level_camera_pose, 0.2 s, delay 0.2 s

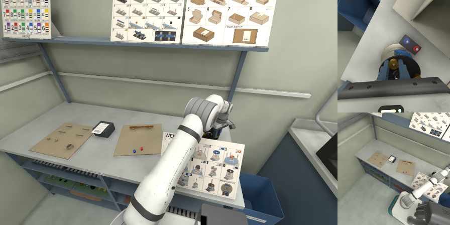R 319 636 625, 1 100 0, -88 0 -48, 23. Base. Head -77 36. Camera 780, 0 58 81, 100 0 0
R580659406501600500412500452023 B500500500 E500500

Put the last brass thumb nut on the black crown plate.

R580659406500600500408500539014
